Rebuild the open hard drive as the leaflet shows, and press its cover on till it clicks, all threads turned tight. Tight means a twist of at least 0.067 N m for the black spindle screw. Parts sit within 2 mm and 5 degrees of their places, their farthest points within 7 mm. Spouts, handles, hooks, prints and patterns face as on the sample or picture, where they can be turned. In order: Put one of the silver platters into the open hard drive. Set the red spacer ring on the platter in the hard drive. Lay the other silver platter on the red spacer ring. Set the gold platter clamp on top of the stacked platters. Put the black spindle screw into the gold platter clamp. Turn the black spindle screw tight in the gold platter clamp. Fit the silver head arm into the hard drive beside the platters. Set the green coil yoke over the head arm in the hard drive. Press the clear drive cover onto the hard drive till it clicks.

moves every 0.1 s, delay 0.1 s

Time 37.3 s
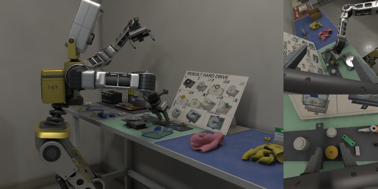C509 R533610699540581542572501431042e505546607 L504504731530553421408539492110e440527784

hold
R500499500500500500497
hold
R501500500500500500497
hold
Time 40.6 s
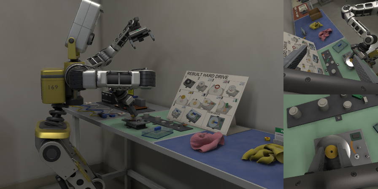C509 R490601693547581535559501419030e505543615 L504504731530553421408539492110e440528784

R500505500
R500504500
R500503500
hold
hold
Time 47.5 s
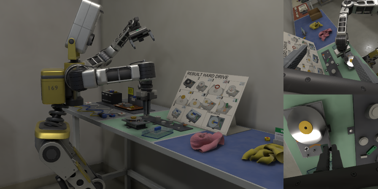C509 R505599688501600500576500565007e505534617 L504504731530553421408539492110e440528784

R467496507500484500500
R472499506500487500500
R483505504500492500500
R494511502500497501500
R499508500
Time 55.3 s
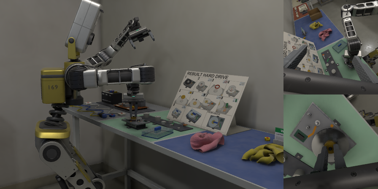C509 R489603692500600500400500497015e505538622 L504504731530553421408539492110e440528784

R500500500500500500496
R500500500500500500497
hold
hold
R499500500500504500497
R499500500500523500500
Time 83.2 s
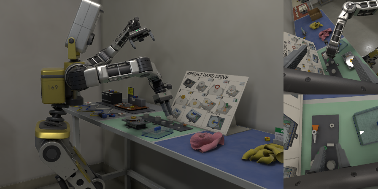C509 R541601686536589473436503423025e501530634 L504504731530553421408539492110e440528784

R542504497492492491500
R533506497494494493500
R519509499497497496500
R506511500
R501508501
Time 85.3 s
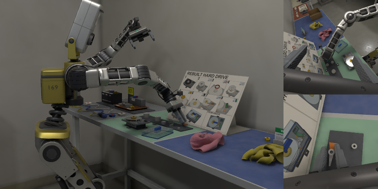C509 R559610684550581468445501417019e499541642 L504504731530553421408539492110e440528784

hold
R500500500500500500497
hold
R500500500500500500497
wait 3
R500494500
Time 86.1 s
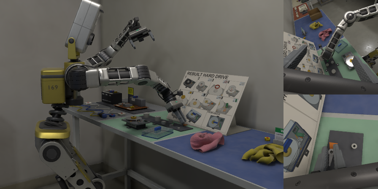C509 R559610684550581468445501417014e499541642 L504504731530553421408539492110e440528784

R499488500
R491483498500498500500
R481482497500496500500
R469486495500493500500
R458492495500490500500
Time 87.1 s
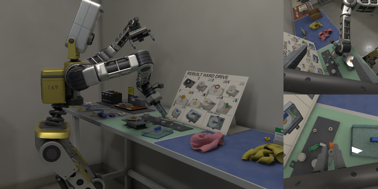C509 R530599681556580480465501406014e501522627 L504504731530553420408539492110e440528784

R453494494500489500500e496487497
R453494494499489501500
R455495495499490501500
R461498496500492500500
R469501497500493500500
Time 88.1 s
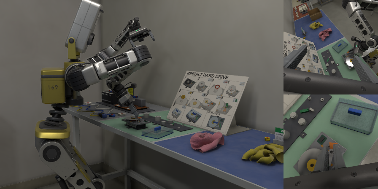C509 R495599676559580495491501400014e499517629 L504504731530553421408539492110e440528784

hold
R500502500
R500504500
R500505500
R500505500
R500506500e499501504
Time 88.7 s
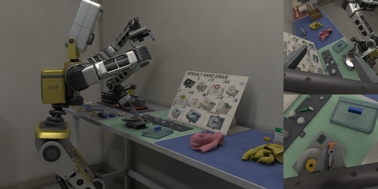C509 R495600676559580495491501400014e499518629 L504504731530553421408539492110e440528784

R500507500
R500505500
R500504500
R500503500
hold
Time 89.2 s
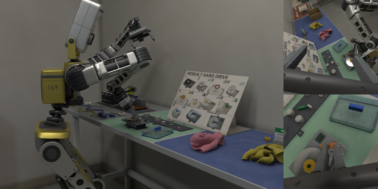C509 R495603676559580495491501400014e499519631 L504504731530553421408539492110e440528784

hold
R500500500500499500511
hold
R500500500500500500500
hold
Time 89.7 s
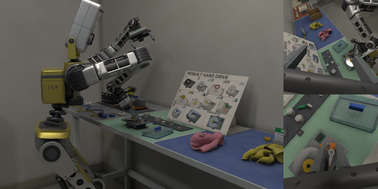C509 R495603676559580496492501400025e499520631 L504504731530553421408539492110e440528784

R500497500
R500491500
R503487501500498500495
R509487504500493500500
R515491507500489500500
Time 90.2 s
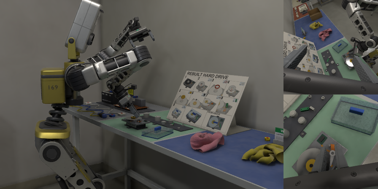C509 R496599677560580497495501400020e499517629 L504504731530553421408539492110e440528784

R518498509500485500500
R520502509500483500500
R521503509500483500500e502499481
R521503510500483500500e501498483
R520503510500483500500
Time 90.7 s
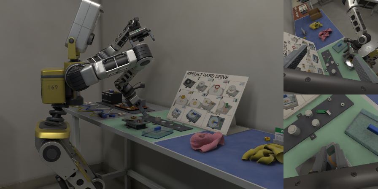C509 R508599682557581516527500404020e500515617 L504504731530553421408539492110e440528784

R520503509500483500500
R520503509500483500500
R520503510500483500500
R519503510500483500500e500501489
R519504509500482500500e500502489
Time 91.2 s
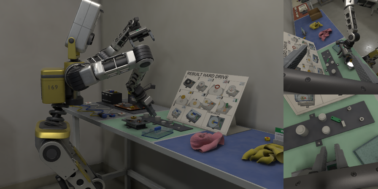C509 R518601687550581532554500416020e501517610 L504504731530553421408539492110e440528784

R519503509500483500500e502508488
R519503509500483500500e503513488
R519503509500483500500e503512491
R519503508500483500500e503512494
R518503509500482500500e503512497
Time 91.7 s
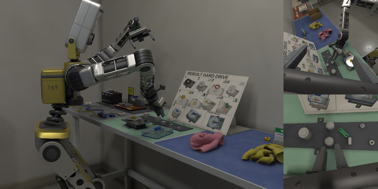C509 R529602692536581546578500438020e502521605 L504503731530553421408539492110e440528784

R518503509500482500500e503512500
R519503508500483500500
R519503508500483499500
R519503509500482499500
R517504507500483500500
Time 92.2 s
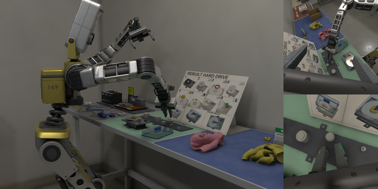C509 R539604697520581555594500467020e504530605 L504504731530553421408539492110e440527784

R514505506500485500500
R509508504500489499500
R504511502
R501510501
R500505500500500500500
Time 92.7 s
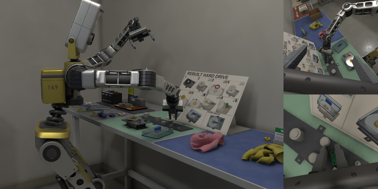C509 R545609699509581558599500485020e505543608 L504504731530553421408539492110e440527784

hold
hold
R500504499
R500508499
R500510499
R500509500
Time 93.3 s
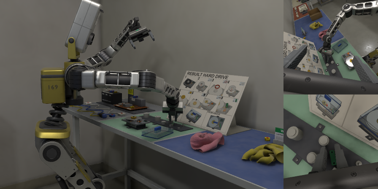C509 R545611699508581558599501485020e505545608 L504504731530553421408539492110e440527784

hold
hold
R500500500500500500497
hold
R500500500500500500497
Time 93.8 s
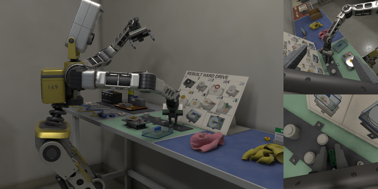C509 R545613699508581558599500485016e505546608 L504504731530553421408539492110e440527784

hold
R500500500500500500497
hold
R500500500500500500497
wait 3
R500493500
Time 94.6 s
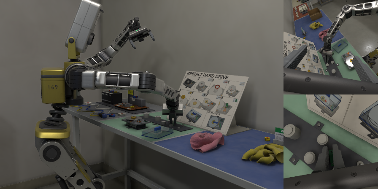C509 R545613699508581558599500485011e505546608 L504504731530553421408539492110e440527784

R498486499500501500500
R489481495500502500500
R477481490500504500500
R465483485500506500500e494462478
R457487482500508500500e491458479
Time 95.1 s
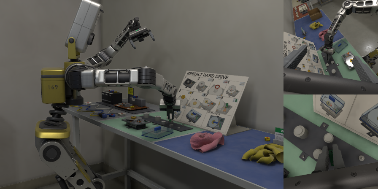C509 R540606697511581558598500482011e504538603 L504504731530553420408539492110e440527784

R453490480500508501500e490468479
R452490479500508501500e490481476
R453490479500508501500
R454490481500508500500
R459492483500508500500
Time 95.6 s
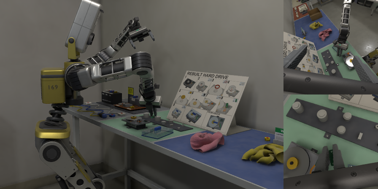C509 R514599685519581556595500467011e499523590 L504504731530553420408539492110e440528784

R466496485500507501500
R479504491e499505495
R492511497
R499509500499500500500
hold
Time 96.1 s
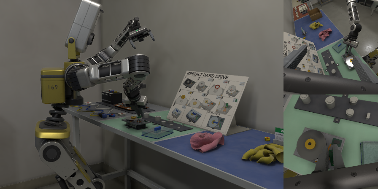C509 R499599679524581554591500459011e498526584 L504504731530553421408539492110e440528784

hold
hold
R500503500
R500506500
R500507500
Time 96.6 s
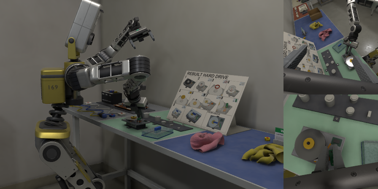C509 R500601679524581554591500459011e498527585 L504504731530553421408539492110e440528784

R500507500
R500504500
hold
hold
R500500500500500500510
hold
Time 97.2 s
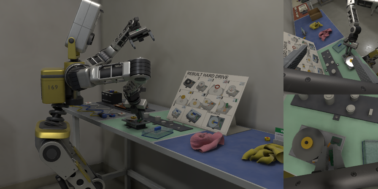C509 R500603679524581554591500459011e499529585 L504504731530553421408539492110e440528784

hold
hold
R500497500
R500491500
R501487499500503500531
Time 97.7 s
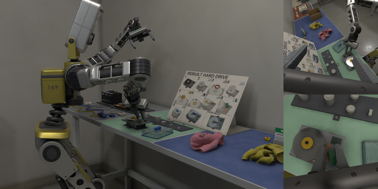C509 R500601679524581554591500459021e498528585 L504504731530553421408539492110e440528784

R504486496500507501500
R507490494500512501500e498494498
R508495492500516500500e500498500
R508499491500517500500e501502503
R509501490500517500500
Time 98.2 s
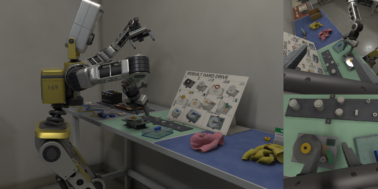C509 R503597676534581548581501441052e497526584 L504504731530553421408539492110e440528784

R509501490500517500500
R509500491500517501500
R509500491500517501500
R509501490499518500500
R508501490499518500500e504499510
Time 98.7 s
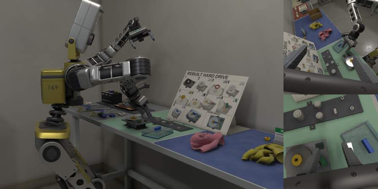C509 R508597671547582534557502418052e499528586 L504504731530553421408539492110e440528784

R508500490500517501500e502498509
R508500489500517501500e502499507
R508500489500517500500
R508501490500517500500
R507501490500517501500
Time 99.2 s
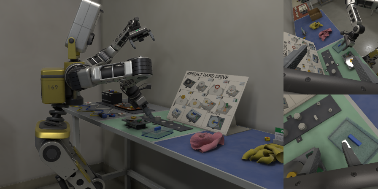C509 R512598664555582515523502403052e500529591 L504504731530553421408539492110e440528784

R507501490499518501500
R507500490499518500500
R507500490500517500500
R507501489500517500500e502499505
R507501489500517500500e501498508
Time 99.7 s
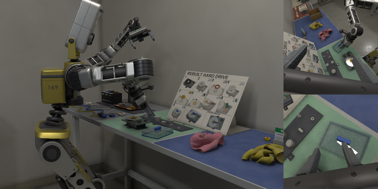C509 R516598658556583495490502401052e502530594 L504503731530553421408539492110e440527784

R506500490499517501500
R506500490499517501500
R506500490500517500500
R506501490500518500500
R506500490500518501500
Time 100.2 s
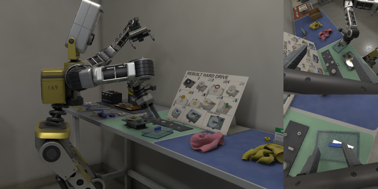C509 R519598653552583479460501408052e502530597 L504503731530553421408539492110e440528784

R506501490500516501500
R505503491500514500500
R503507495500510500500
R501511498
R500510499
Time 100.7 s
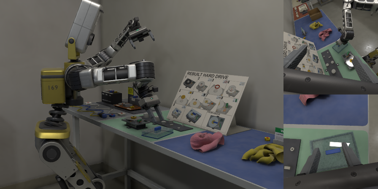C509 R522601649544583466438500421052e503533599 L504504731530553421408539492110e440528784

hold
hold
hold
R500504500
R500509500
R500511501
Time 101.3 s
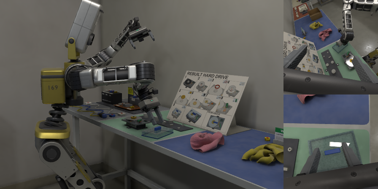C509 R522603649544583467439501421052e503534599 L504504731530553421408539492110e440528784

R499511501
R499510500
R500508500
R500505500
hold
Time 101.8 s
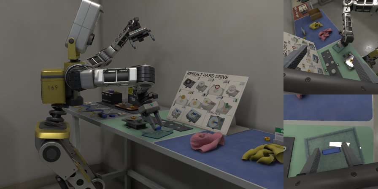C509 R522609649544583467439501421052e504538600 L504504731530553421408539492110e440528784

hold
R500500500500500500494
hold
R500500500500501500494
hold
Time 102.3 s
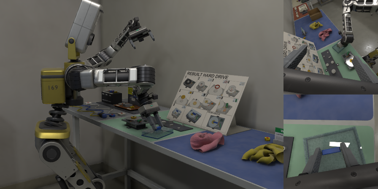C509 R522609649544583467439501421046e504538600 L504504731530553421408539492110e440528784

R500500500500500500494
hold
hold
hold
R500494500e500494500
R500487500e499488500
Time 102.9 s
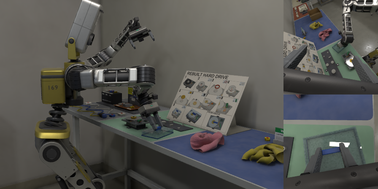C509 R522609649544583466438501421041e504538600 L504504731530553421408539492110e440528784

R499477501500498500500e498486496
R498470503500496500500e497485496
R494472509500492500500
R490480514499487500500
R489488517500484500500
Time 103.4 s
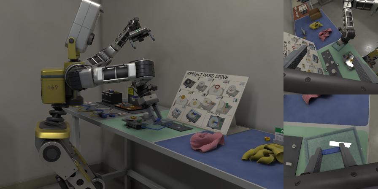C509 R520596652547583471446500416041e503529600 L504504731530553421408539492110e440528784

R489495518500483500500
R488498518500483500500
R488498518500483500500
R488498518500483500500
R488498518500483500500
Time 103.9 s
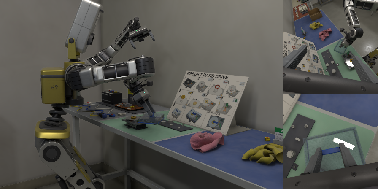C509 R514593661553583485473500404041e503528602 L504504731530553421408539492110e440528784

R487497518500483500500e500494505
R487497518501483500500e499494505
R487498518500483500500
R487498518500483500500
R487498518500483500500
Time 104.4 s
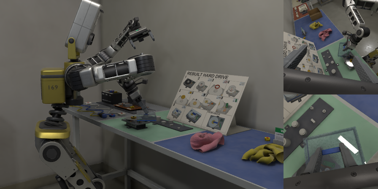C509 R506592672555583505509500400041e503526606 L504504731530553421408539492110e440528784

R487498518500483500500
R486498518500483500500
R486497518500483501500
R486497518501483501500
R487498517501483500500e499497504
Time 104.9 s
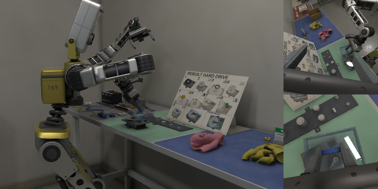C509 R499591681551583521538500407041e503525608 L504504731530553421408539492110e440528784

R488501515500485500500
R490503512500488500500
R494507507500493500500
R497510502
R500507500
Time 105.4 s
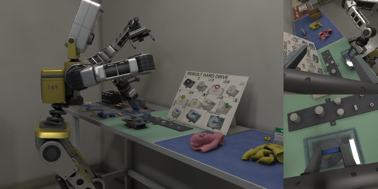C509 R493592688544583533560500420041e504527610 L504504731530553421408539492110e440527784

R500503500
hold
hold
R500502500
R501504500
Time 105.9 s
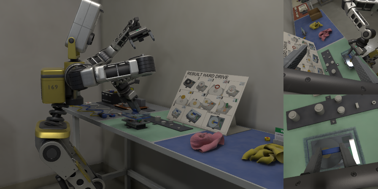C509 R493594688544583533559501420041e504528610 L504504731530553421408539492110e440527784

R501507500
R500508499
R500508500
R499509500
R500508500
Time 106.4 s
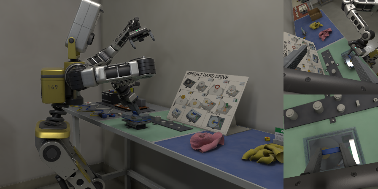C509 R494598688544583533559501420041e504530611 L504504731530553421408539492110e440527784

R500506500
R500503500
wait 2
R501503500
R501506500
R501509500e500502503
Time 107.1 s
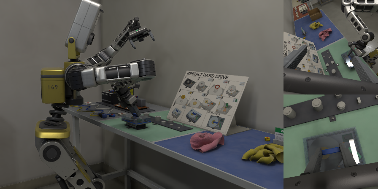C509 R493600688544583533559501420041e505532611 L504503731530553421408539492110e440527784

R501512500
R502514501
R502515501
R502516501
R502515501
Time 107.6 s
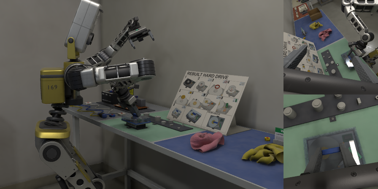C509 R493600688545582534559500420041e504532612 L503503730530553421409540492110e440528784

R502513500
R501510500
R501506500
R501502500
R501499500
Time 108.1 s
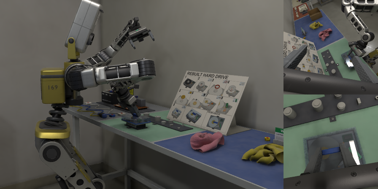C509 R493600688545583534559500420041e505532612 L504504731530553421408539492110e440528784

R500497500
R500496500
hold
hold
R500497500500500500515
hold
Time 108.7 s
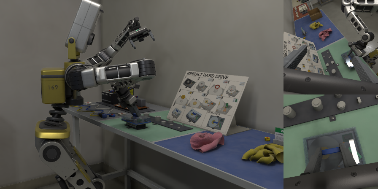C509 R493600688544583533560500420041e504531612 L504503731530553421408539492110e440527784

R499495499
R500491499
R501483497
R502476493500500500524e496482487
R507475483e493482475
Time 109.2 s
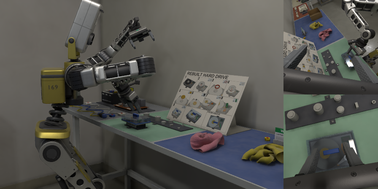C509 R494593688544583533559500420071e504528610 L504504731530553421408539492110e440528784

R512478473e491487459
R516482465e487492449
R517485462e483496447
R516487466e482499453
R513490472
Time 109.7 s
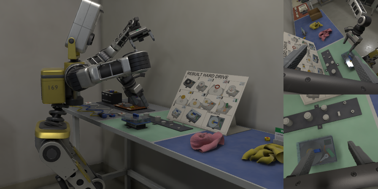C509 R502582669544583534560501420080e495522582 L504503731530553421408539492110e440528784

R509493480
R506495488
R503497495
hold
hold
